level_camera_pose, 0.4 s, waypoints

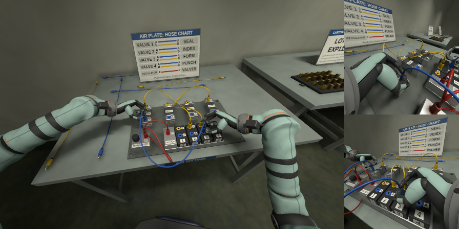R 106 346 261, -80 59 -15, -21 -4 98, 2, tips 15 28 90, 15 47 92, 5 37 62. L -122 346 330, 77 58 -26, -34 2 -94, 1, tips 15 -27 91, 16 -44 92, 5 -36 62. Base. Head 9 33. Camera 422, -2 72 69, 100 3 0
R527586315420559485479496598002t500500500i500500500m500500500 L469586333577558474466502406001t500500500i500500500m500500500 B500500500 E500500

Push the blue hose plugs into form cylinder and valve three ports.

R527587315420559485479496598000t501505498i501493497m500500498 L470587332577558474466502406000t501493498i500503498m500500496 B499500500
